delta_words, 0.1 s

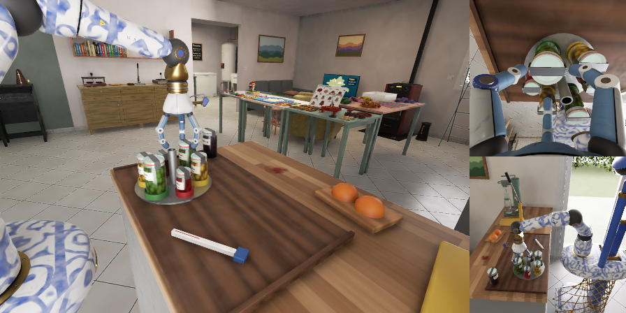R -162 237 689, 0 100 0, 11 0 -99, 76, tips 0 -46 147, 40 23 147, -40 23 146. Base. Camera 366, 1 38 93, 100 -3 0

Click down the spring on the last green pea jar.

R down 6 near 1 tipaway 0 close 5t500501500i499499500m501499500 B500500500
